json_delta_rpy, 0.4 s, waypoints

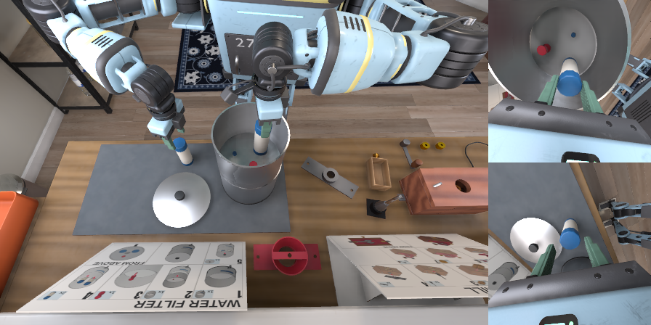R 405 -244 166, 2 -1 -100, -99 16 -2, 56. L 408 19 284, 0 1 -100, -97 -23 0, 42. Base. Camera 754 14 750, -45 -6 -89, -13 99 0

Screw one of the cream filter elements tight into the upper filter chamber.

{"right": {"position": {"x": 0.1, "y": -0.2, "z": -0.4}}, "left": {"position": {"x": 0.1, "y": 0.2, "z": -0.9}, "rotation": {"roll": -0.6, "pitch": 0.3, "yaw": -51.5}, "grip": 0.30}}
